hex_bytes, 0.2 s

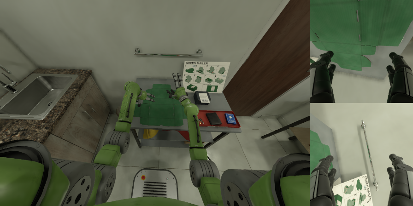R 130 510 575, -33 1 94, 18 -98 8, 126, tips 18 -74 147, 18 74 147, -18 74 147, -18 -74 147. L -81 662 553, 23 89 40, -97 19 13, 126, tips 18 74 147, 18 -74 147, -18 -74 147, -18 74 147. Base. Camera 1589, 0 79 61, 100 0 0

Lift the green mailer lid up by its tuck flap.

87F66788AA1995A494000800800800800800800800800800800800800800800800800800800000800800800800800800800800800800800800800800800
